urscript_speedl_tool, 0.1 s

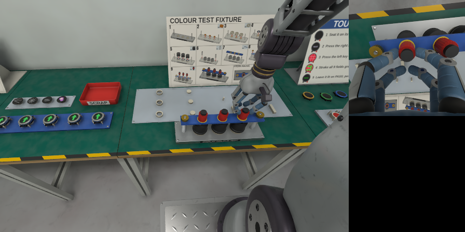R 254 423 385, 0 100 0, -100 0 1, 26, tips 18 -20 147, 18 22 146, -18 10 142, -18 -9 142. Base. Head -4 51. Camera 546, 0 78 63, 100 0 0

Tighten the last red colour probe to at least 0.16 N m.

speedl(in_tool([0.004, -0.039, 0.001, 0.00, 0.03, 2.08]), a=5)
rq_move(232)
set_thumb([0.000, 0.000, 0.000])
set_index([0.000, 0.000, 0.000])
set_middle([0.000, 0.000, 0.000])
set_ring([0.000, 0.000, 0.000])
set_base([0.000, 0.000, 0.00])
set_head([0.00, 0.00])
